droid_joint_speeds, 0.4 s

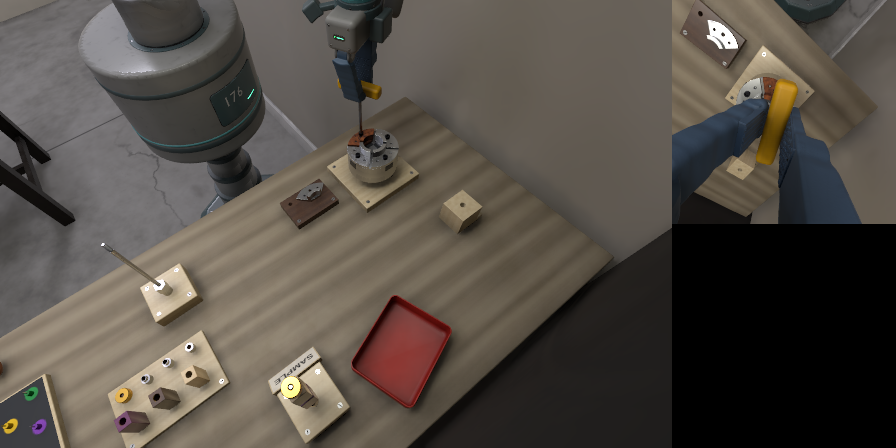R joints 1 24 120 0 35 1, 491 -9 200, 2 0 -100, 4 100 0, 16. Torso joints 249. Base. Camera 721 -476 621, -29 42 -86, 88 47 -7

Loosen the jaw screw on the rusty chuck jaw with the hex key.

[0.02, -0.01, 0.03, 0.01, 0.01, -2.14, 1.00, 0.000, 0.000, 0.000, 0.000]
